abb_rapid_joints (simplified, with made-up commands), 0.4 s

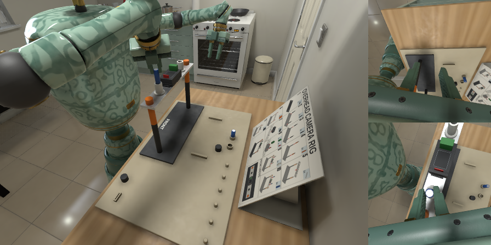R joints 109 37 -84 113 -82 92 -71, 345 -48 370, -22 42 -88, 86 50 2, 17. L joints 69 72 -54 92 147 -126 139, 424 406 255, -9 -33 -94, 96 -28 1, 40. Torso joints 399. Base. Camera 677 -558 632, -33 69 -64, 92 38 -5
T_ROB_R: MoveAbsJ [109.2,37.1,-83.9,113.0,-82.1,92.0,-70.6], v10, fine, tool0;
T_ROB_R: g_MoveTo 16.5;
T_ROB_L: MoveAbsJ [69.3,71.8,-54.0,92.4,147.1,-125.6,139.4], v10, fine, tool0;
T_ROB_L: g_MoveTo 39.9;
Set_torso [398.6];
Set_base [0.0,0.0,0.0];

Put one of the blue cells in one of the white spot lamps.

T_ROB_R: MoveAbsJ [108.1,37.4,-84.4,113.9,-83.0,90.7,-70.1], v30, fine, tool0;
T_ROB_R: g_MoveTo 8.2;
Set_base [-0.1,-0.1,0.0];
